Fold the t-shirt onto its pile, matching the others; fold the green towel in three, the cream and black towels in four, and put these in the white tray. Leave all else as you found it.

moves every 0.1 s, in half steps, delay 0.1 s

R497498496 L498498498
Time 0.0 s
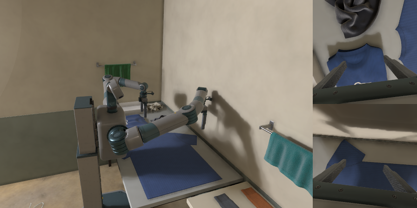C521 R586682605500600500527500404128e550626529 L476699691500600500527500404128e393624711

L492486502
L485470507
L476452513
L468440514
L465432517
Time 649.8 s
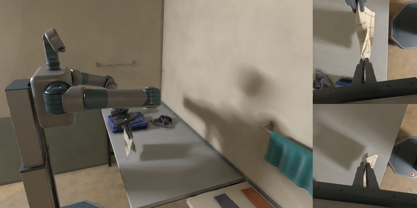C521 R463683559521597509413523457008e494583488 L446683597521597510413523457006e403613668

R581452474497484505500 L567454465497482505500
R581456468497484505500 L567456459497484505500
R583460464497484505500 L566458451497484505500
R584462460497484505500 L567460446499484504500
R583464456497484505500 L566464443498484502500
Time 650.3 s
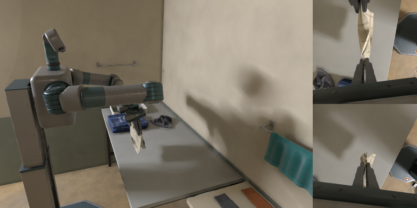C521 R478675555517598509417519448008e495575477 L459675590517598510417519448006e414609661

R582468452497484505500e497472429 L566470441496486503500
R582472450498486502500 L564472439496486503500
R580476450498486502500 L562476439496486503500
R578480448496488503500 L557480438498488502500
R574482449496488503500 L555482437498488502500
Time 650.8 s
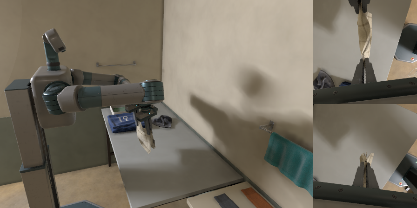C521 R495669546513599509422516439008e495569462 L472669579513599509422516439006e427607649

R570484452496488503500 L553486439498490502500
R568486452498490502500 L550486442498490502500
R564490453498490502500 L548488444498490500500
R561492456498490502500 L544490445498490500500
R557494457498492502500 L542492445498492500500
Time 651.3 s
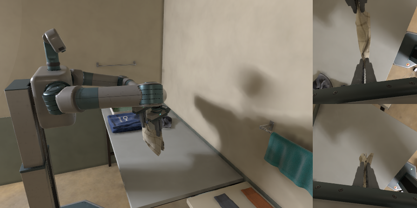C521 R509666536510599508427513433008e493569451 L484667567510599509427513433006e437606635

R553494459498492500500 L541494447498492500500
R553494459498492500500e496504480 L539496450498492500500e530492441
R550494462498492500500e497504486 L534498453498492500500
R536496473e498502492 L524498467
L511498484498498500500
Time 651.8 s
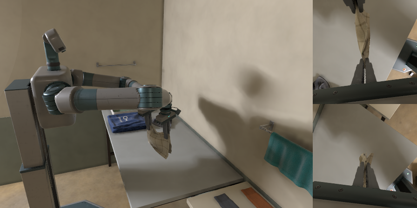C521 R521666528508599508431511429008e492570445 L492666556508599509431512429006e443605623

L503496495
hold
hold
hold
hold
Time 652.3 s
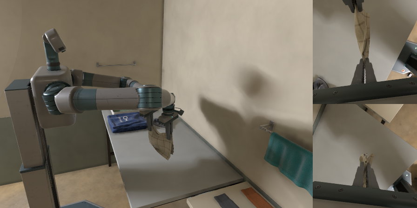C521 R524666526508599508431511428008e492570445 L494666554507599508432511428006e444604621

hold
R496496503 L496498503
hold
R497496505
L496498503
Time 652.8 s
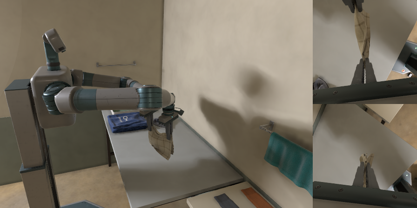C521 R524666526508599508431511428008e492570445 L494666554508599508432511428006e444604621

hold
hold
hold
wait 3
B502501503
B505502509
